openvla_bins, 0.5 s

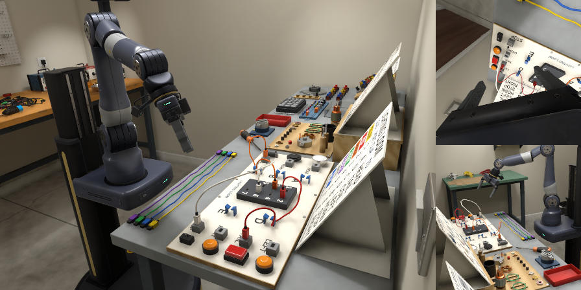R -75 5 786, 41 91 -2, -4 4 100, 109. Base. Camera 511, -6 -93 -37

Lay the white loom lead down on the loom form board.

157 89 118 88 68 141 254 128 128 128
